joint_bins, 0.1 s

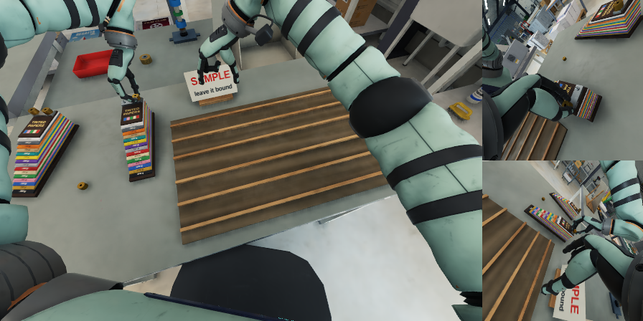R joints 98 11 -39 54 -125 103 107, 545 133 152, 0 0 -100, -16 99 0, 50, tips 13 -3 104, 12 82 105, 5 36 62. L joints 113 60 -119 57 -107 143 -52, 533 386 94, 0 -1 -100, 100 -9 0, 10, tips 13 -28 104, 20 -49 105, 5 -51 105. Torso joints 177. Base. Head 9 49. Camera 179 14 425, 48 10 -87, 15 -99 -3

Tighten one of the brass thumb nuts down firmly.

128 128 128 128 128 128 128 157 128 128 128 128 128 128 128 128 128 135 131 126 147 119 114 114 0 128 129 128 128 127 128 128 128 128 128 128 128 128 128 128
